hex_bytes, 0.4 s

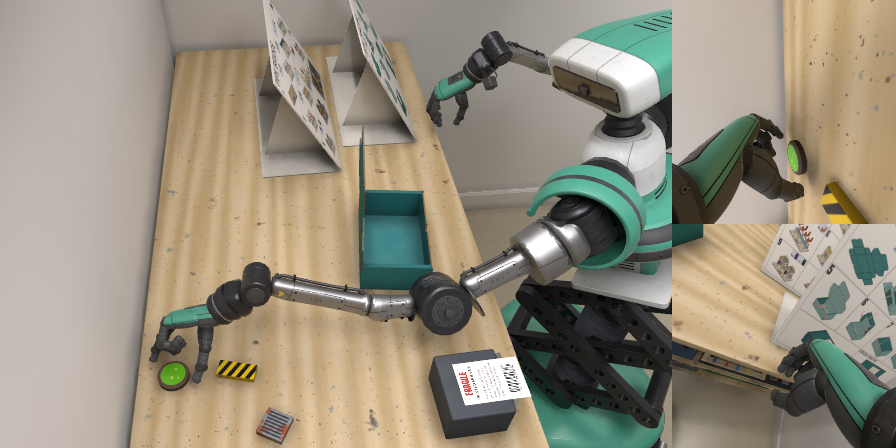R 303 954 1261, 11 99 0, -99 11 10, 28, tips 15 25 124, 21 68 125, 4 68 125, -13 69 122, -28 71 110. L -270 974 563, -31 70 -64, 90 0 -43, 52, tips 15 -1 125, 15 -92 125, 6 -44 75, -10 -41 66, -22 -39 59. Base. Camera 1001, 1 73 68, 100 -2 0

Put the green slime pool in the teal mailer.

800800800800800800B5780080080080080080080080080080080080080080080085C806868800800800741800800800800800800800800800800800800800800800800800800
